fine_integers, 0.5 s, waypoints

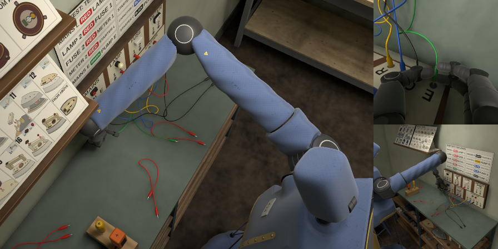R 865 -203 98, 19 -36 -92, 2 93 -36, 3, tips 0 -14 158, 15 10 160, -15 12 160. Base. Camera 354 367 1489, 12 -47 -87, -92 -37 7
86530,-20290,9834,-263,29055,-5408,278,0,-1412,15822,1517,1045,16032,-1517,1188,15977,0,0,0

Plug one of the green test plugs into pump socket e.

86738,-20153,10340,32,28818,-4966,0,0,-695,15427,1517,496,15679,-1517,573,15675,7,8,1
